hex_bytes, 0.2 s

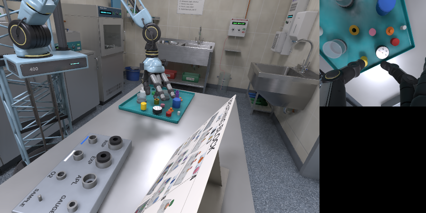R -19 331 840, 4 100 -6, 62 -8 -78, 39, tips 0 -32 176, 30 124 157, 0 30 178, -30 125 157. Base. Camera 439, 3 43 90, 100 -6 0

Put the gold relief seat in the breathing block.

A066957E28148017B8BDF800800800800800800800800800800800800800800800
